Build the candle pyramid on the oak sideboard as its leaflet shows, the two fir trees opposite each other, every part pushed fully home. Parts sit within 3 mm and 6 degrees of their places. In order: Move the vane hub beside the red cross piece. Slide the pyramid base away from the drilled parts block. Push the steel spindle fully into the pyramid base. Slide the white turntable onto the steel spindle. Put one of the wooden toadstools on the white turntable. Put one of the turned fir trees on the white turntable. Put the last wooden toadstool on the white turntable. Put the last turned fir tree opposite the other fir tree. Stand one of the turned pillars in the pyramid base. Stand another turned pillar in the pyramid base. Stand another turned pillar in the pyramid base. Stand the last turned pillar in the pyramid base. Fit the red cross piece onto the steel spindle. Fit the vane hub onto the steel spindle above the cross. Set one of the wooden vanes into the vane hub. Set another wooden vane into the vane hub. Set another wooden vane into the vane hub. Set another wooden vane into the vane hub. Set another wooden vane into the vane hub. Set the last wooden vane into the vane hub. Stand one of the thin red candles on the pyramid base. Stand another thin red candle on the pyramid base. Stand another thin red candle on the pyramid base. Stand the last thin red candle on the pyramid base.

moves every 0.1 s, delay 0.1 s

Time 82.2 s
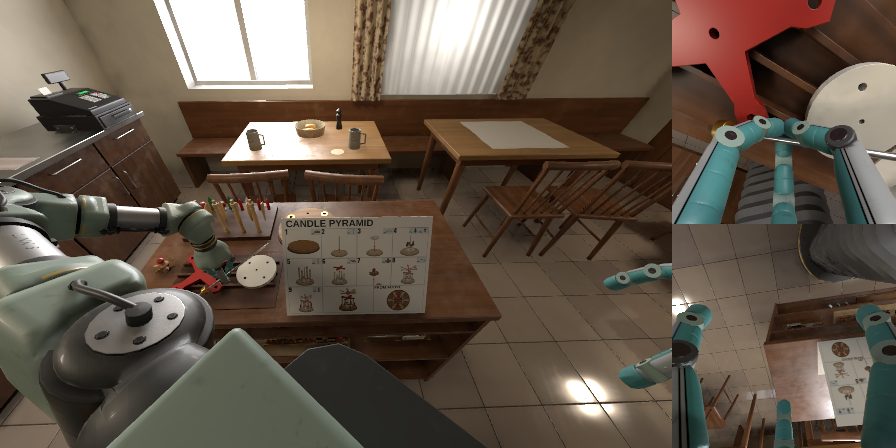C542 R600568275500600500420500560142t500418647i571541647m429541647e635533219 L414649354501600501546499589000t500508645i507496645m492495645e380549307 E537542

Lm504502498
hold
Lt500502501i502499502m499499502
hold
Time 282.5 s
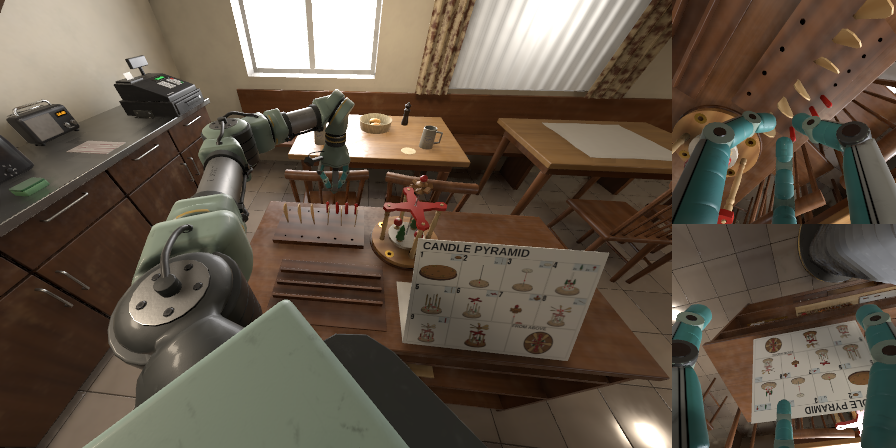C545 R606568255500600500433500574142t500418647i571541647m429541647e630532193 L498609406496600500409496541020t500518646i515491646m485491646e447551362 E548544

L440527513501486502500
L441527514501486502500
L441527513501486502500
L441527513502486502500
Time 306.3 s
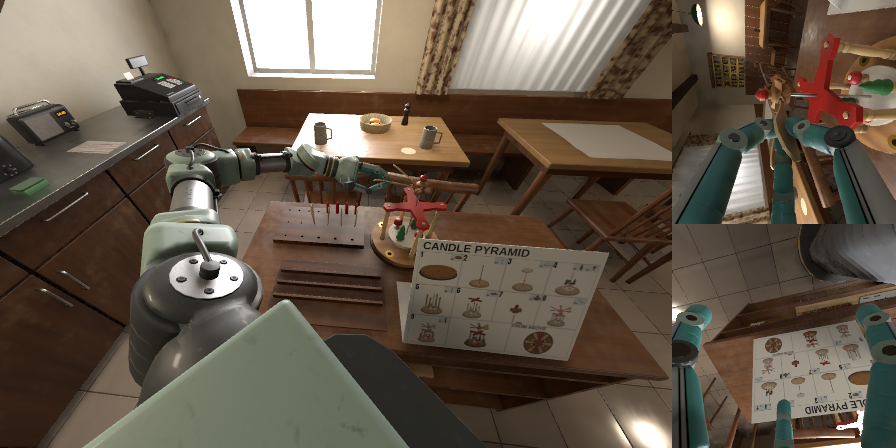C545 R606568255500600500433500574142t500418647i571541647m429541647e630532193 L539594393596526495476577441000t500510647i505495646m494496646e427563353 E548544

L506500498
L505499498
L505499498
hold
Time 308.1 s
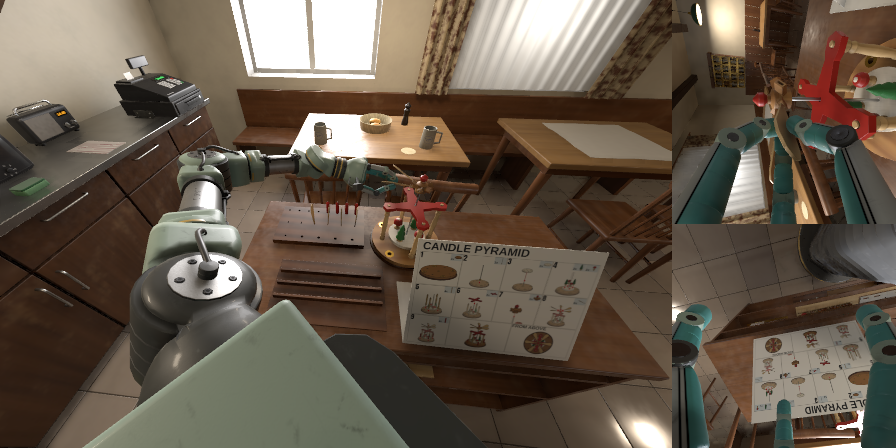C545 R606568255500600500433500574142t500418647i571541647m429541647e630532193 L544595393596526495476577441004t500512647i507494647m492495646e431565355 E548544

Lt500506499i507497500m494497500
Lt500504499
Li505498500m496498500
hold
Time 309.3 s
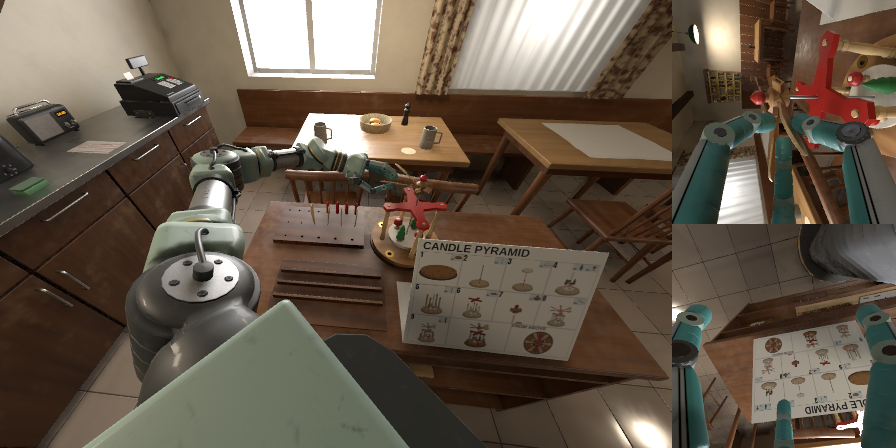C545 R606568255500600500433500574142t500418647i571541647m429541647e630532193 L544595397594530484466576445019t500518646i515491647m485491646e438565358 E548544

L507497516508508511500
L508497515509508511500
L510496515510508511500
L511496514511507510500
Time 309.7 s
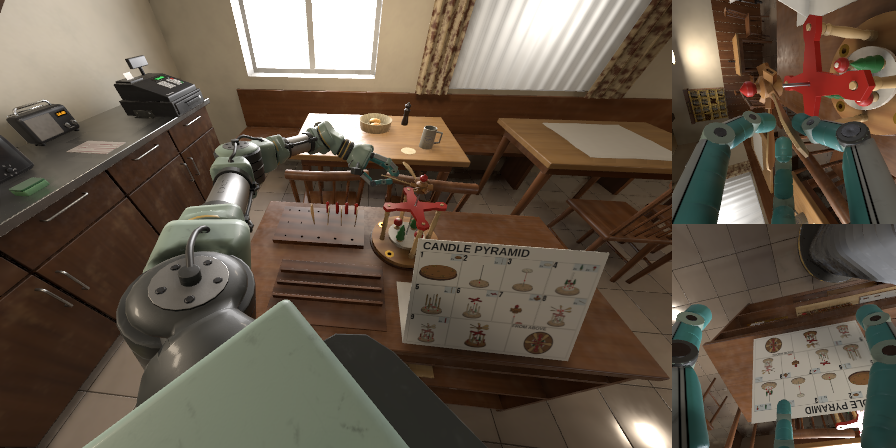C545 R606568255500600500433500574142t500418647i571541647m429541647e630532193 L546596403587544477451575456019t500518646i515491647m485491646e450562362 E548544

L512496514512507509500
L513497512512507508500
L514497511512507507500
L513497508512507506500
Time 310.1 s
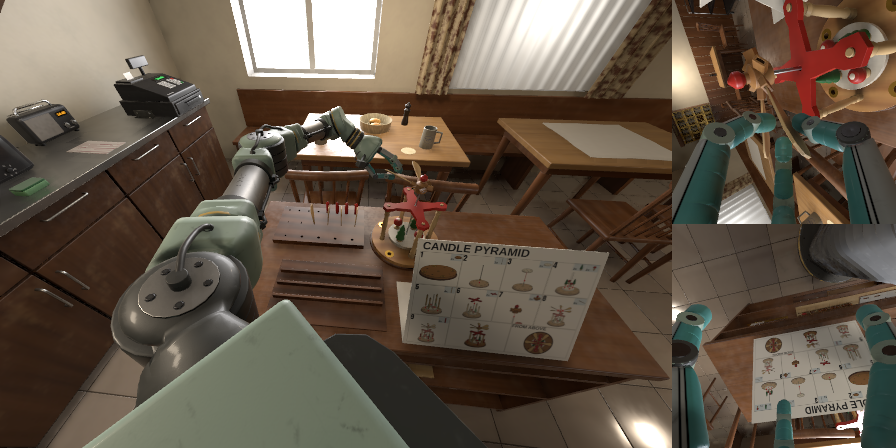C545 R606568255500600500433500574142t500418647i571541647m429541647e630532193 L550595409579556477439574471019t500518646i515491647m485491646e464558364 E548544

L512497506511506505500
L510497504508505503500
L507498502506503502500
hold
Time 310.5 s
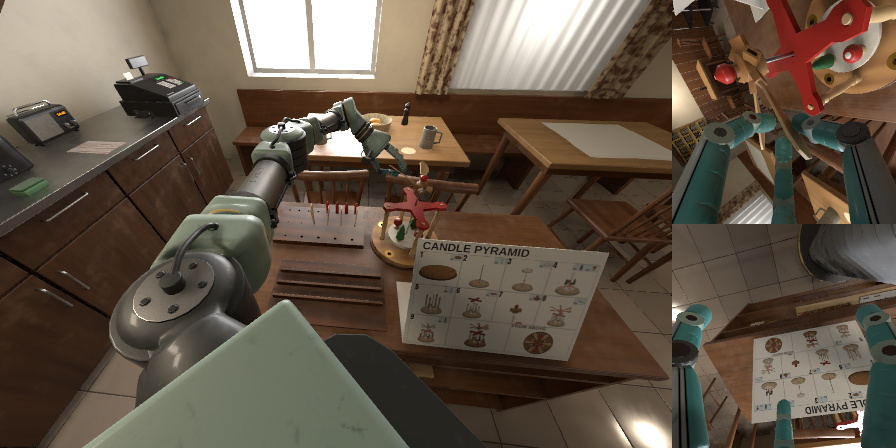C545 R606568255500600500433500574142t500418647i571541647m429541647e630532193 L554595412574564478433573486019t500518646i515491647m485491646e475555364 E548544

hold
hold
hold
hold
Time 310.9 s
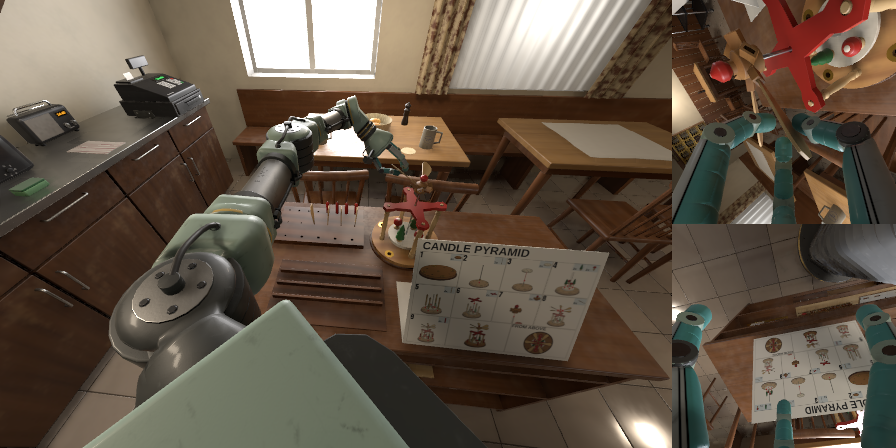C545 R606568255500600500433500574142t500418647i571541647m429541647e630532193 L555595413573565479432573489019t500518646i515491647m485491646e477554363 E548544

hold
L500498495
hold
hold
hold
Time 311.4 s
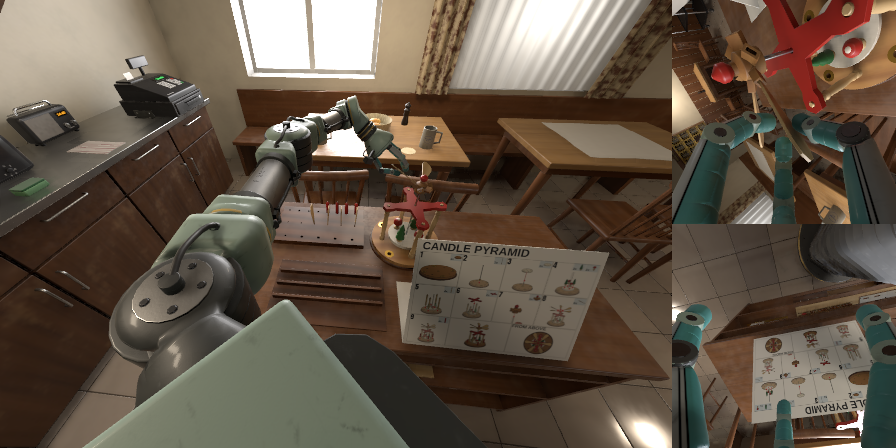C545 R606568255500600500433500574142t500418647i571541647m429541647e630532193 L556595413573565479432573489019t500518646i515491647m485491646e476554364 E548544

L491492499
L482486501m499500500
L470485503501501503500
L461492502503501507500
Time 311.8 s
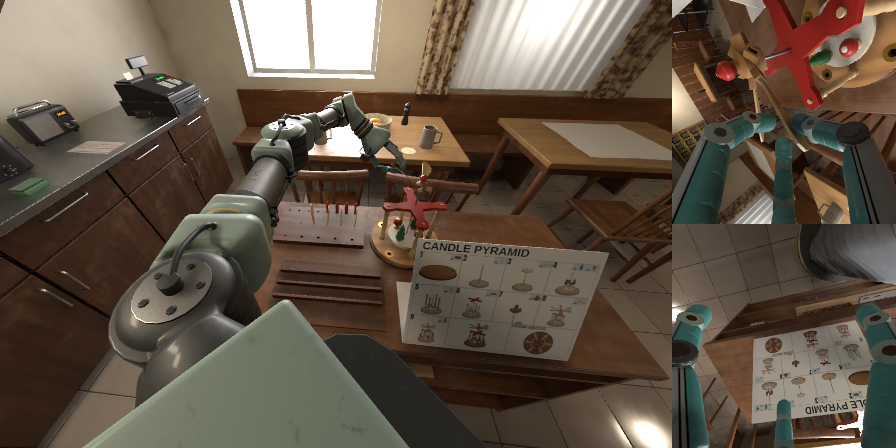C545 R606568255500600500433500574142t500418647i571541647m429541647e630532193 L552593414573565480432573489020t500518646i515491647m485491646e474553364 E548544

L453506500505501512500
L448519498506502516500
L445527496507502518500
L444530496507503519500
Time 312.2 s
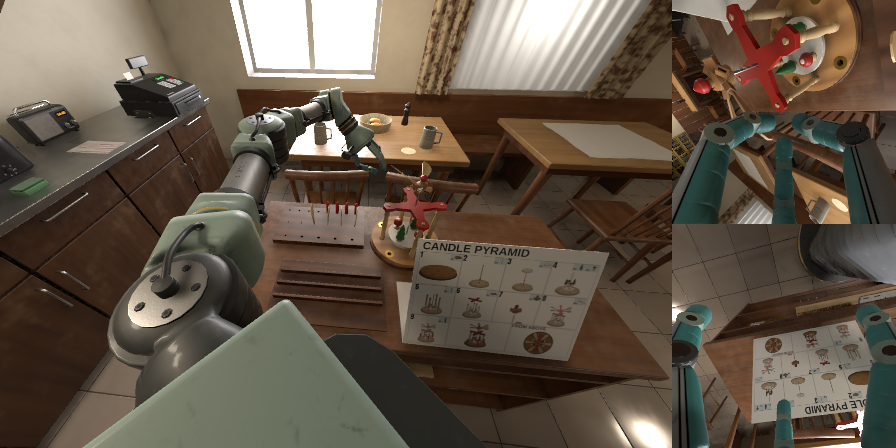C545 R606568255500600500433500574142t500418647i571541647m429541647e630532193 L535596415562576482422562494020t500518646i515491647m484491646e464550364 E548544

L444531497508502520500e473496497
L445530497507503520500e478496496
L445530497507503520500e480496496
L445530497507503520500
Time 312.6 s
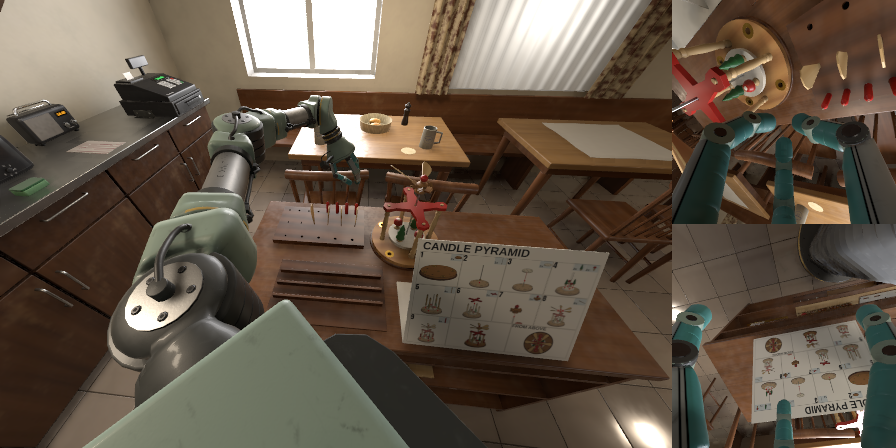C545 R606568255500600500433500574142t500418647i571541647m429541647e630532193 L515608415542590489409543502020t500518646i515491647m484491646e452549362 E548544

L444531497507503520500
L444531497506503520500
L445531497506503520500
L448530498506502519500
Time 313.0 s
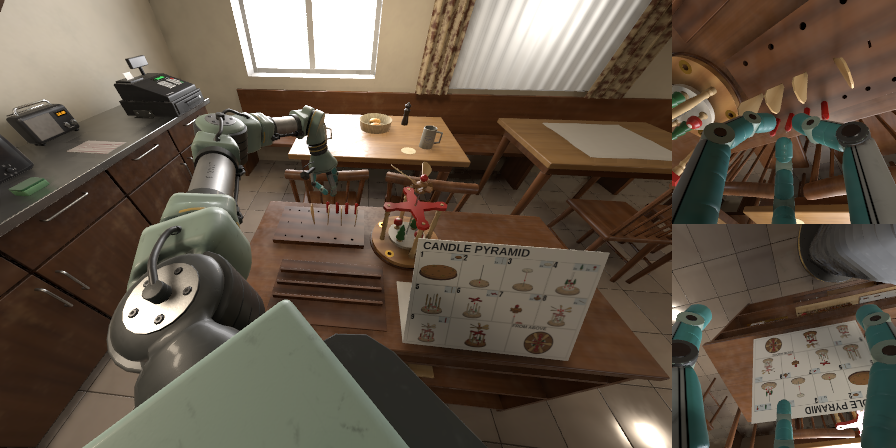C545 R606568255500600500433500574142t500418647i571541647m429541647e630532193 L495620415519598495402519508020t500518646i515491647m484491646e444549361 E548544

L460528498505502515500
L472525498503501511500
L486516497
hold
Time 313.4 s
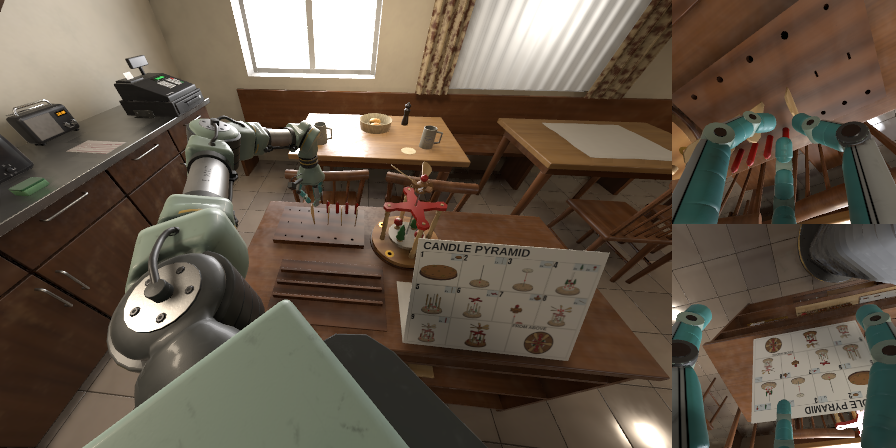C545 R606568255500600500433500574142t500418647i571541647m429541647e630532193 L481630415501600500401501510020t500518646i515491647m484491646e439551359 E548544

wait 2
L500498498
hold
L500498500
L501498500
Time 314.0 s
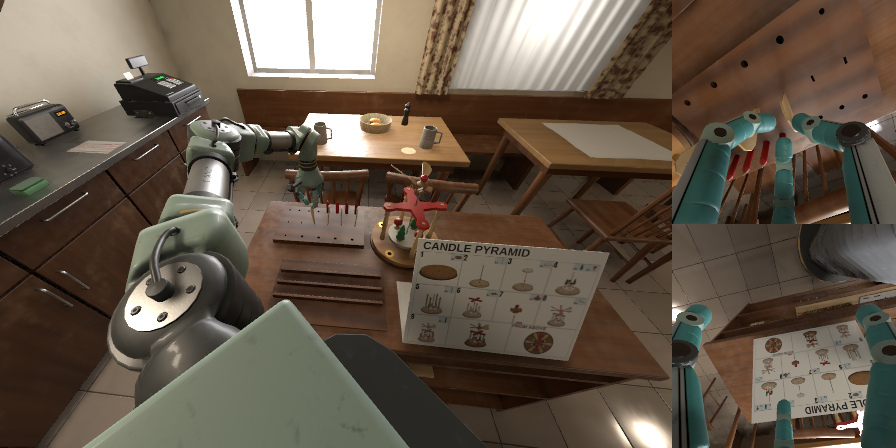C545 R606568255500600500433500574142t500418647i571541647m429541647e630532193 L480632414500600500401500510020t500518646i515491647m484491646e439552359 E548544

hold
hold
hold
L499507498500501500500
L499516499
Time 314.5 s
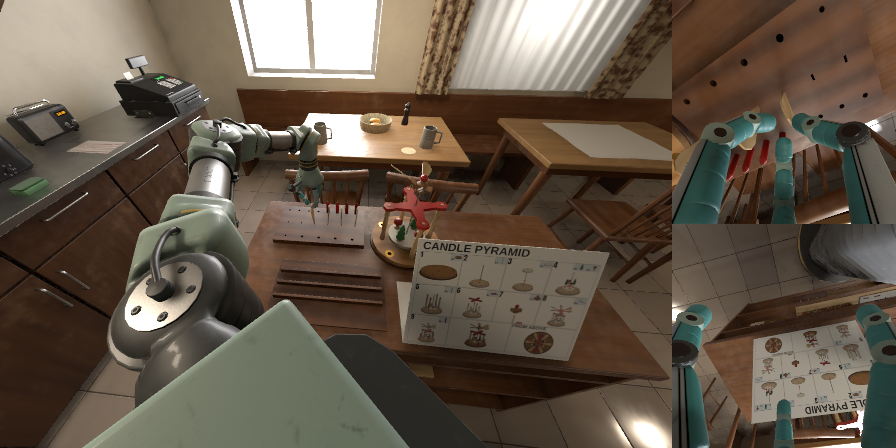C545 R606568255500600500433500574142t500418647i571541647m429541647e630532193 L480632415500600500401500510020t500518646i515491647m484491646e440552359 E548544

L499524499
L500525499
L500522498
L499517498501500500500
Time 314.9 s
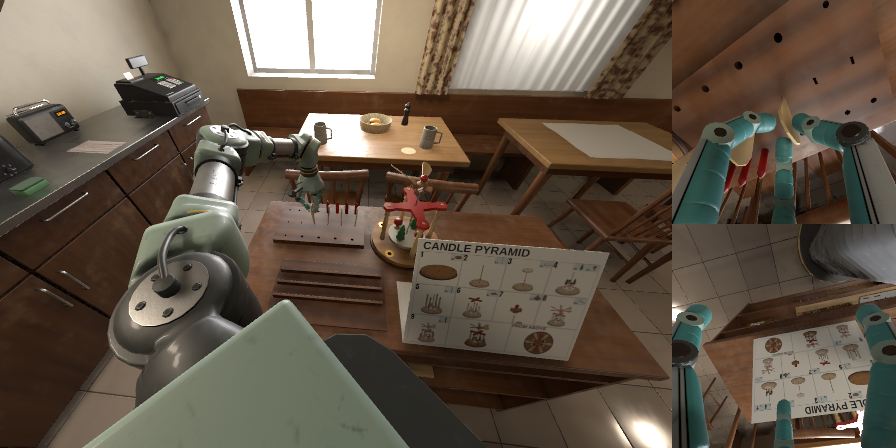C545 R606568255500600500433500574142t500418647i571541647m429541647e630532193 L480639415500600500401500511020t500518646i515491647m484491646e442555360 E548544

L500509498
hold
hold
Lt500497500i497502500m503502500
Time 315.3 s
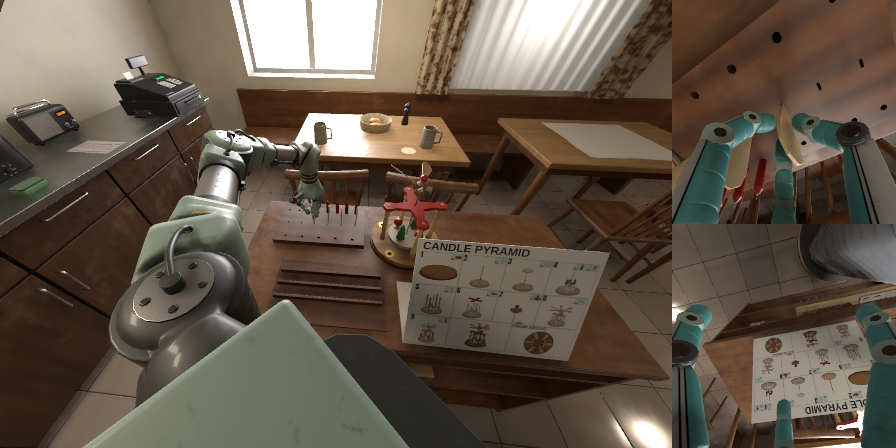C545 R606568255500600500433500574142t500418647i571541647m429541647e630532193 L480644415500600501401500511020t500518646i515491647m484491646e443557360 E548544

Lt500496500i496503500m504502500
Lt500496500i496503500m504502500
Lt500496500i496503500m504502500
Lt500496500i495503500m504502500
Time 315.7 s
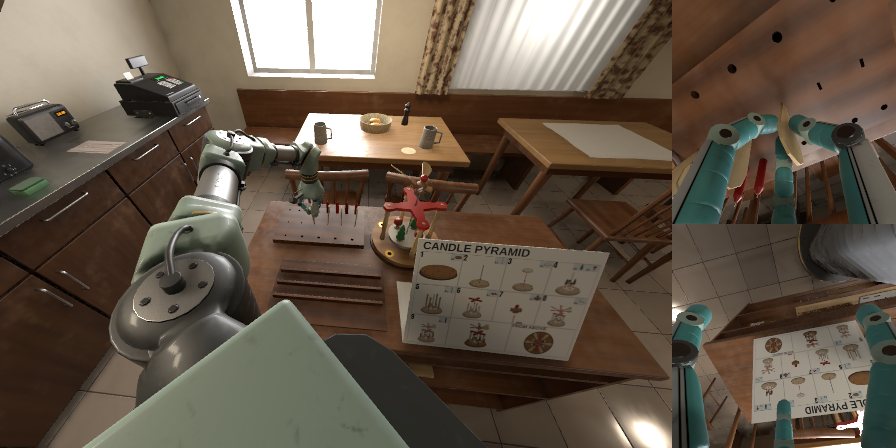C545 R606568255500600500433500574142t500418647i571541647m429541647e630532193 L480644415500600501401500511012t500514646i512493647m488493646e443557360 E548544

Lt500496500m504503500
Li495503500m504503500
Lt500501500i495503499m504503500
Lt500497498i496503497m503502498
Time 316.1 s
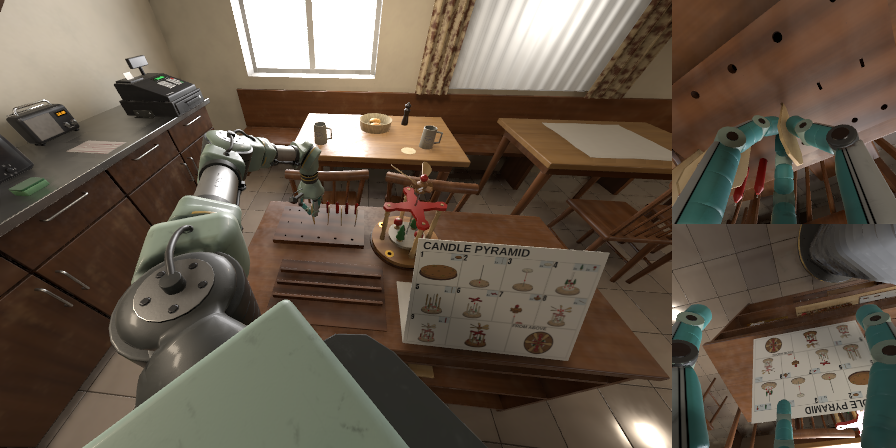C545 R606568255500600500433500574142t500418647i571541647m429541647e630532193 L480644415500600501401500511005t500511647i508495648m492495647e443557360 E548544

Lt500492496i493505494m507504495
Lt500488494i490507492m510506492
Lm511506493
Li491508494
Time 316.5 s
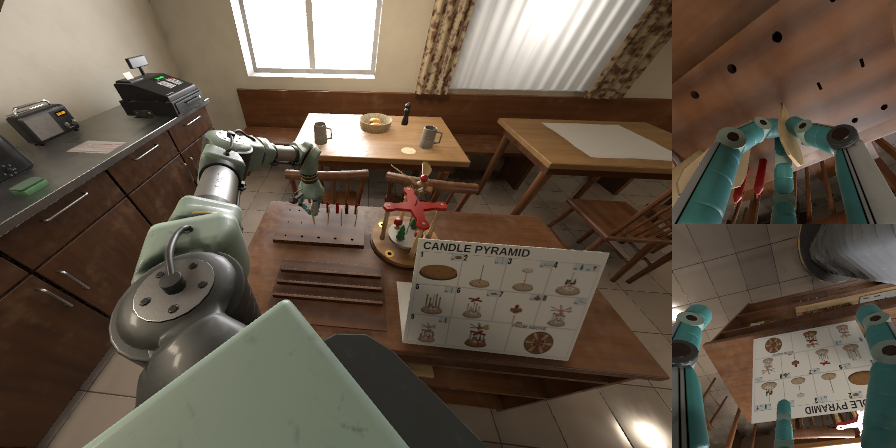C545 R606568255500600500433500574142t500418647i571541647m429541647e630532193 L480644415500600501401500511001t500510646i506496646m494496645e443557360 E548544

hold
hold
hold
Le502506500
Le500511499
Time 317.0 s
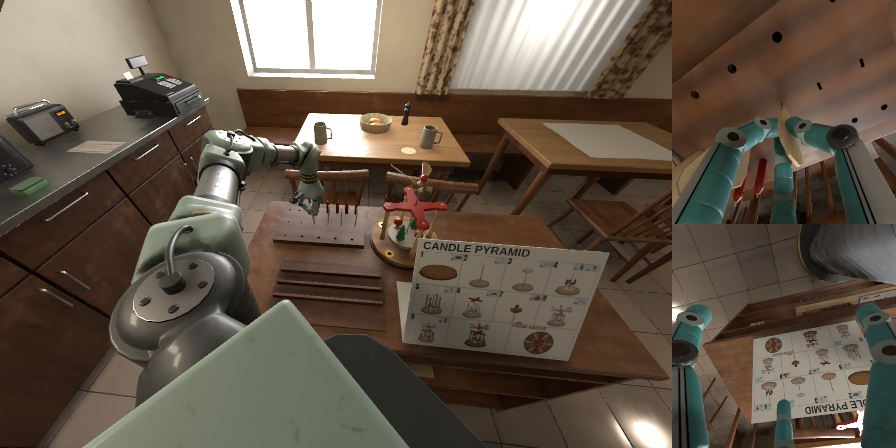C545 R606568255500600500433500574142t500418647i571541647m429541647e630532193 L480644415500600501401500511001t500510646i506496646m494496645e443557360 E548544

Li489507493e499516499
Le499515498
Le499515498
Lt500491496e500514498
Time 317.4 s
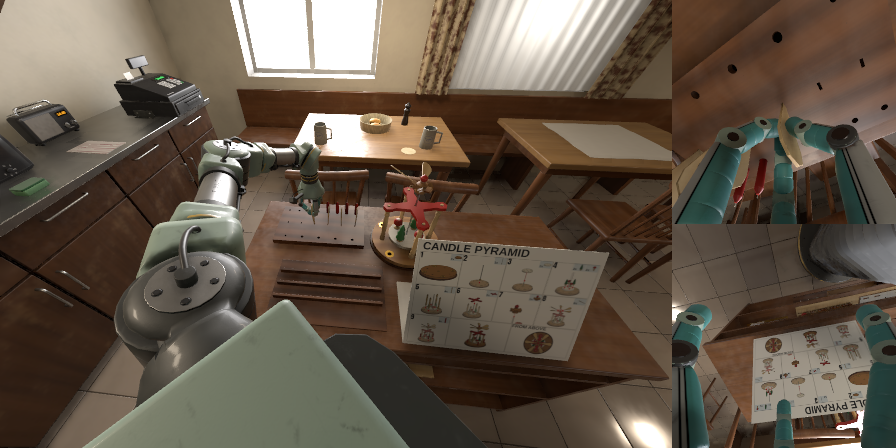C545 R606568255500600500433500574142t500418647i571541647m429541647e630532193 L480644415500600501401500511000t500510646i506496646m494496645e441562359 E548544

Le501515499
Le501515498
Lt500491495e502517498
hold
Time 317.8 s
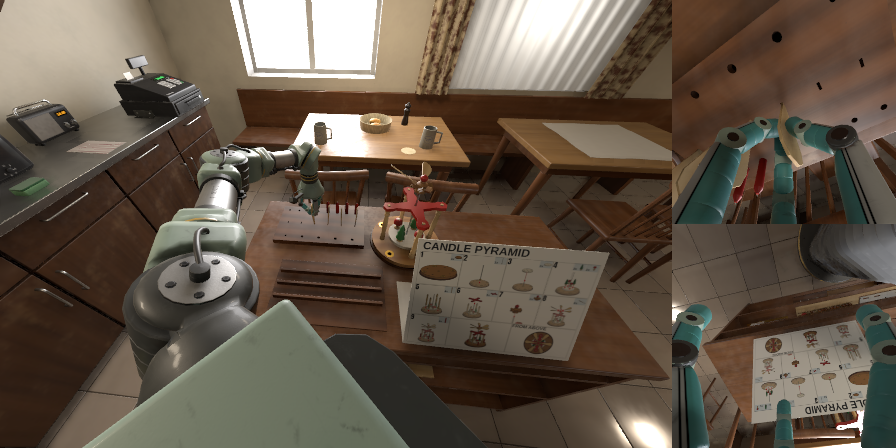C545 R606568255500600500433500574142t500418647i571541647m429541647e630532193 L480644415500600500401500511000t500510646i506495646m494495645e440566359 E548544

Le503515498
Le504515499
Le504519497
Le504517497
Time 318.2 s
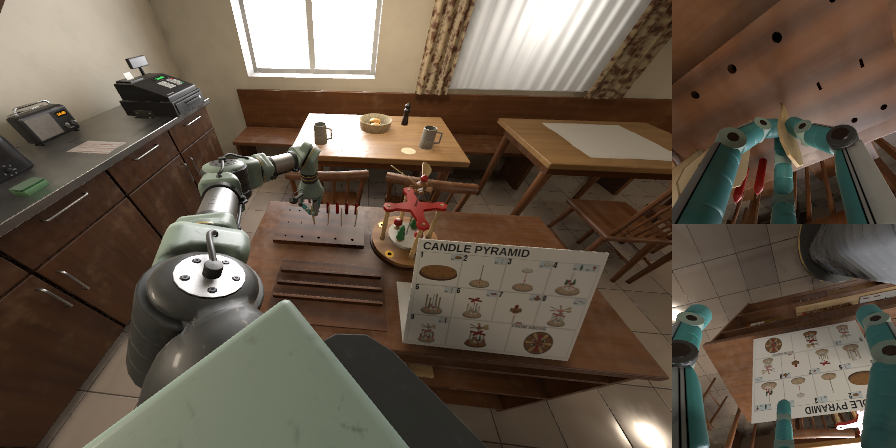C545 R606568255500600500433500574142t500418647i571541647m429541647e630532193 L480644415500600500401500511000t500510646i506495646m494495645e440571357 E548544

Le505517497
Le506518497
Le507518497
Le508518497
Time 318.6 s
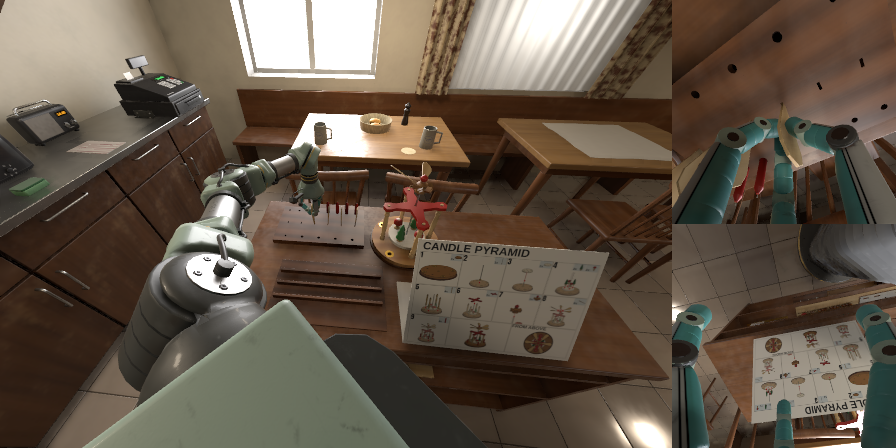C545 R606568255500600500433500574142t500418647i571541647m429541647e630532193 L480644415501600501401501511000t500510646i506495646m494495645e440577356 E548544

Le508516497
hold
hold
hold
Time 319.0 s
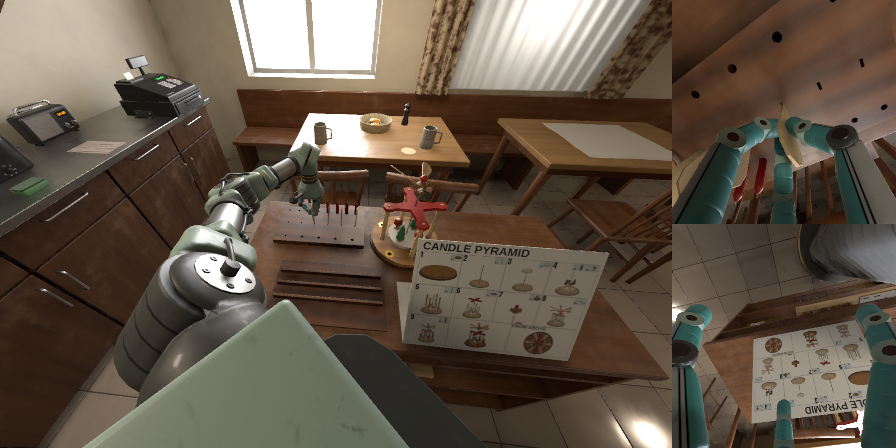C545 R606568255500600500433500574142t500418647i571541647m429541647e630532193 L480644415501600500401501511000t500510646i506495646m494495645e441582355 E548544

L500497499
L499491499
L499484498
L499474497500502499500
L500468494501504498500
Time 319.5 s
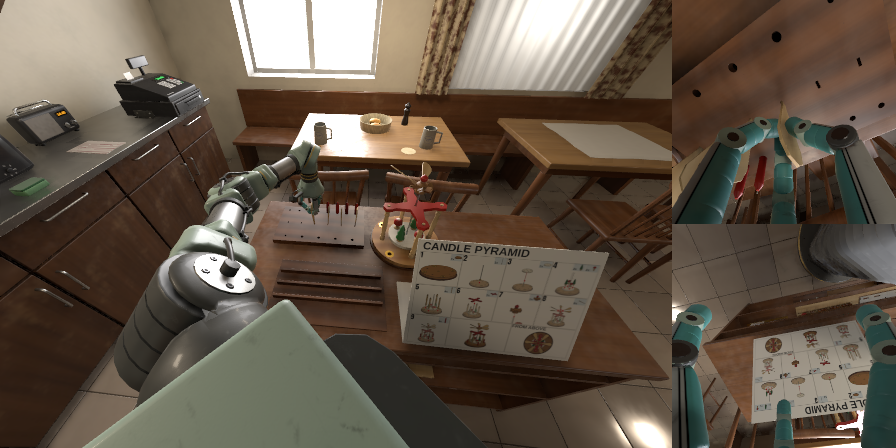C545 R606568255500600500433500574142t500418647i571541647m429541647e630532193 L480642415500600501401500511000t500510646i506495646m494495645e441581355 E548544

L502469488502509495500e482483499
L505475481502514492500
L506481477503518490500
L507483478504519488500
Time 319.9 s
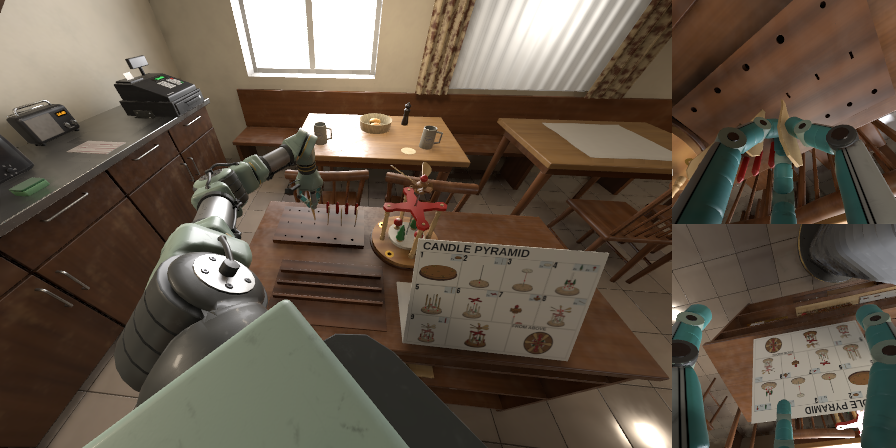C545 R606568255500600500433500574142t500418647i571541647m429541647e630532193 L481633412505600502402505521000t500510646i506495646m494495645e434575354 E548544

L507485480505519488500
L507487482505519488500
L508488484506519489500
L508488485507519489500
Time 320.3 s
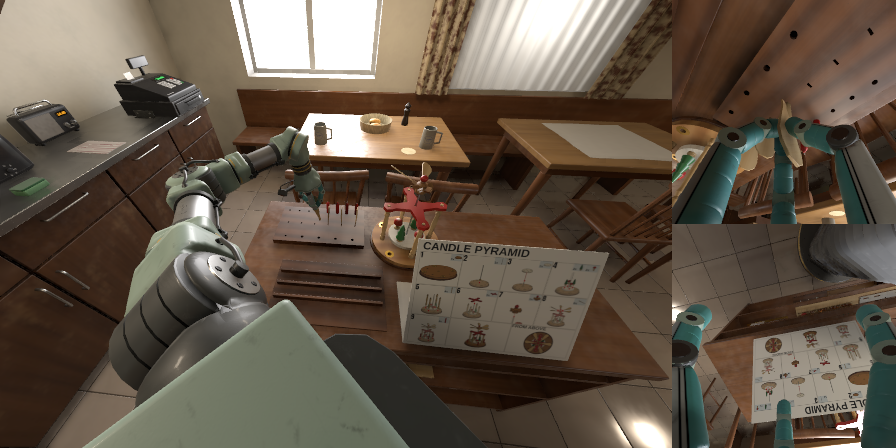C545 R606568255500600500433500574142t500418647i571541647m429541647e630532193 L484628405520598505411516543000t500510646i506495646m494495645e424572350 E548544

L508488485507519489500
L508489486507519489500
L508490488508519489500
L508491490509518489500
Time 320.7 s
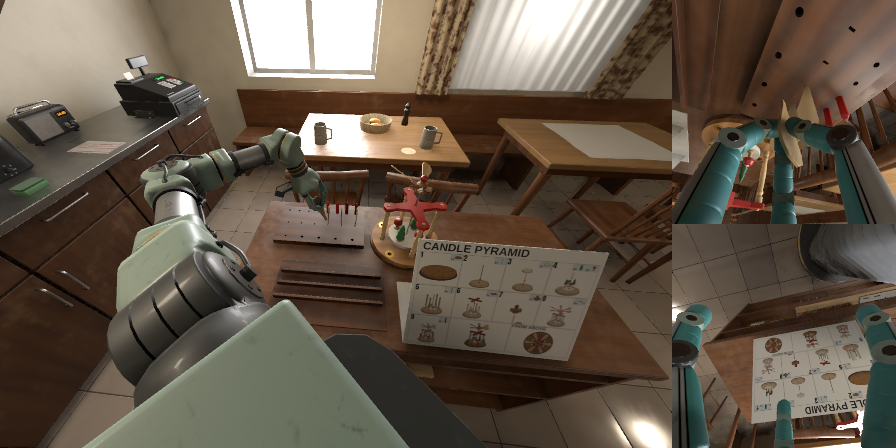C545 R606568255500600500433500574142t500418647i571541647m429541647e630532193 L487624401534594506427522564000t500510646i506495646m494495645e417566347 E548544

L509492491510518489500
L510492492511517490500
Re500500501 L510492493512517490500e498464499
Re500500500 L510492494513516490500e499469500
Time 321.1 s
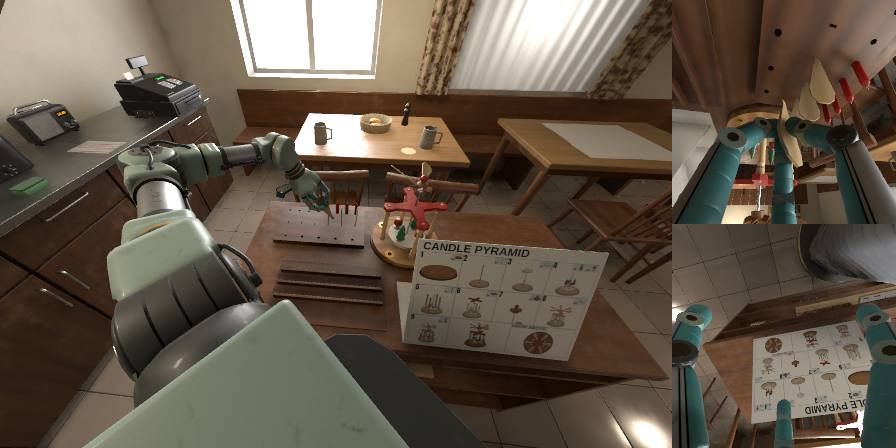C545 R606568255500600500433500574142t500418647i571541647m429541647e630532193 L491622398547588508446522581000t500510646i506495646m494495645e413556345 E548544

L510492495513516489500
L511492495513516489500
L512492495513516490500
L512492495514515490500
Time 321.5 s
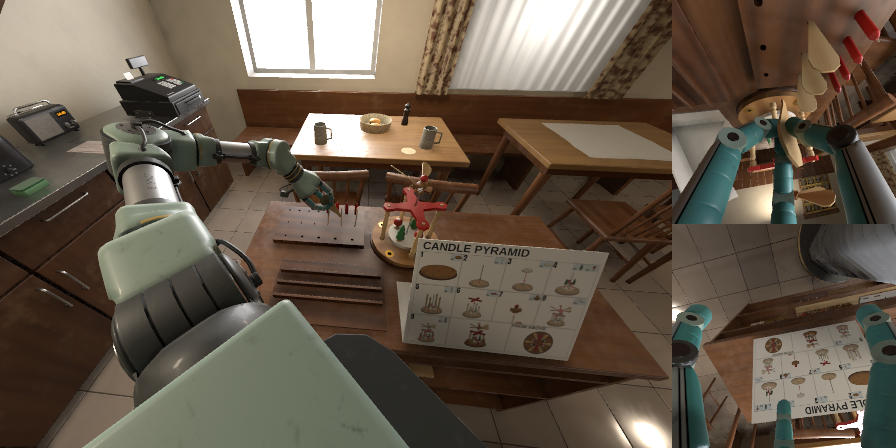C545 R606568255500600500433500574142t500418647i571541647m429541647e630532193 L496619397560580510466514593000t500510646i506495646m494495645e412547345 E548544

L514492496515514490500
L514492496516514490500
L516491496516514490500
L516490496517513491500
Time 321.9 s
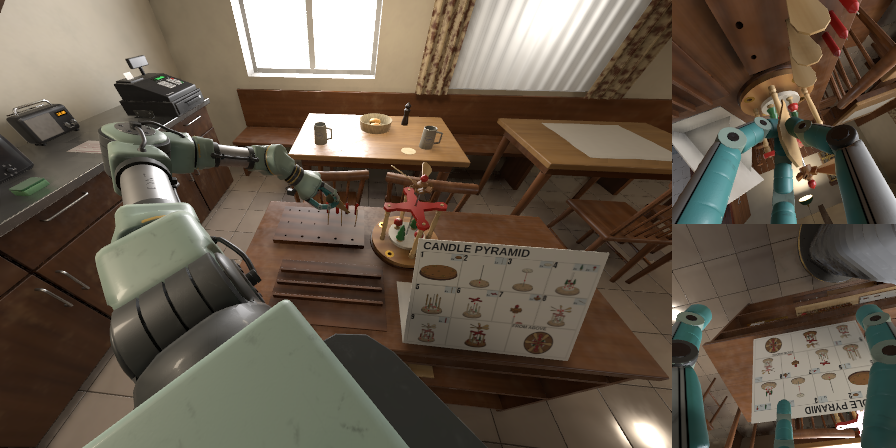C545 R606568255500600500433500574142t500418647i571541647m429541647e630532193 L501617396571570512484500599000t500510646i506495646m494495645e412547344 E548544

L517489496517512491500
L518489496517512491500
L519488495518511491500
L520486495519511490500
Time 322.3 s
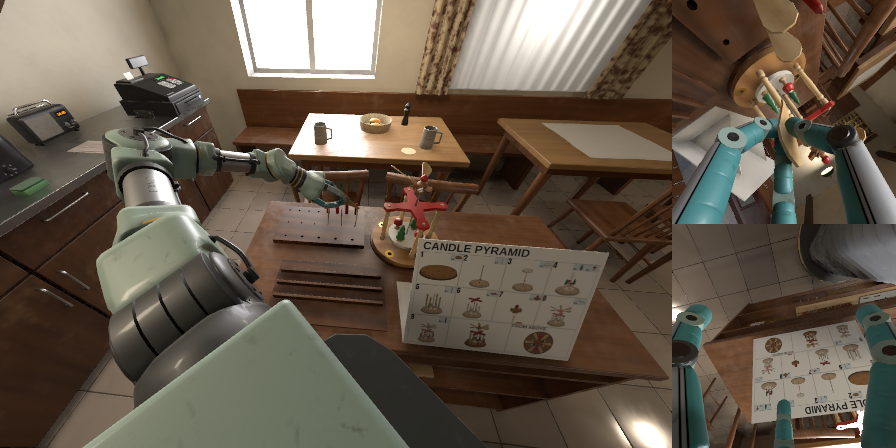C545 R606568255500600500433500574142t500418647i571541647m429541647e630532193 L507613395580559513499481598000t500510646i506495646m494495645e412550344 E548544

L521484494519510491500
L523482493519509491500
L524482492519508491500
L524481492520508491500
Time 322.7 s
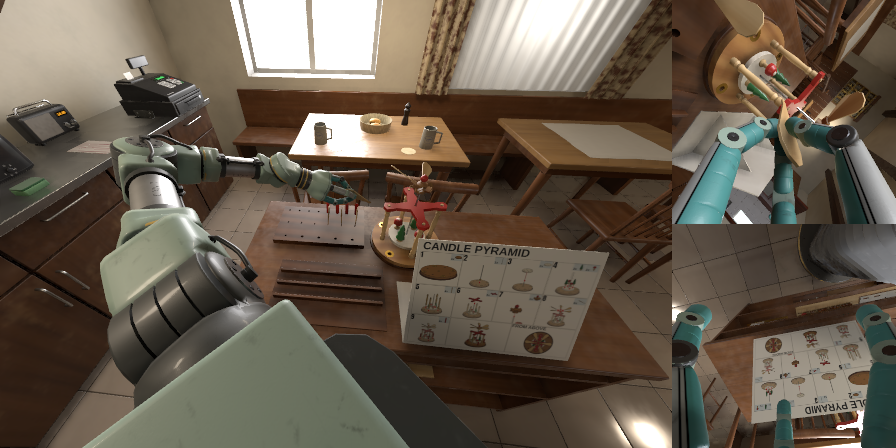C545 R606568255500600500433500574142t500418647i571541647m429541647e630532193 L515608394588546514507459591000t500510646i506495646m494495645e412554345 E548544

L524480491520508491500
L525479490520508491500
L527477489520507491500
L528476488520505491500
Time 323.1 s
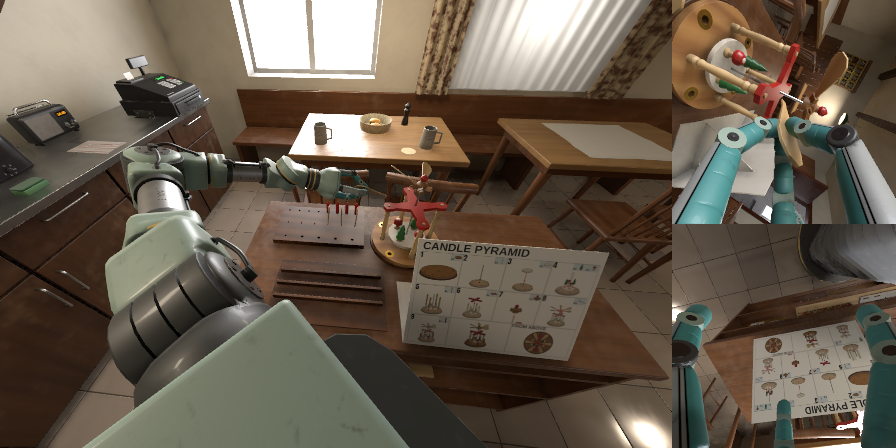C545 R606568255500600500433500574142t500418647i571541647m429541647e630532193 L525601392593533515510437577000t500510646i506495646m494495645e414559346 E548544

L528480490517504492500
L526486493512503494500
L518492496507502497500
hold
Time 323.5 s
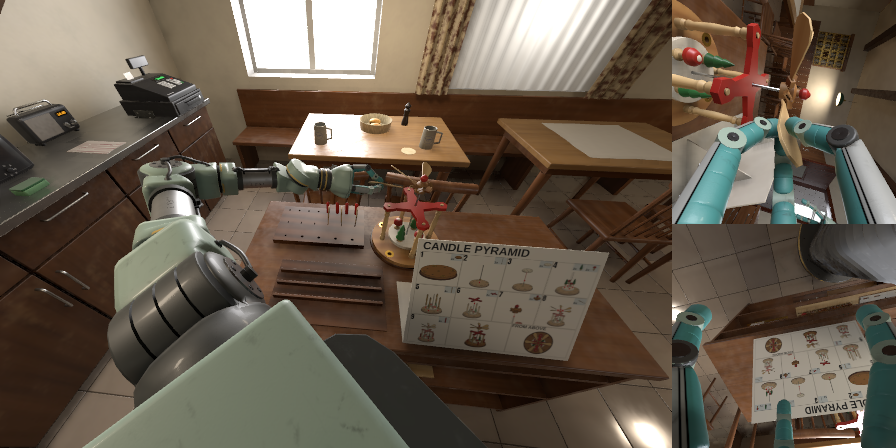C545 R606568255500600500433500574142t500418647i571541647m429541647e630532193 L535594389597520515507422562000t500510646i506495646m494495645e417567347 E548544

hold
hold
hold
hold
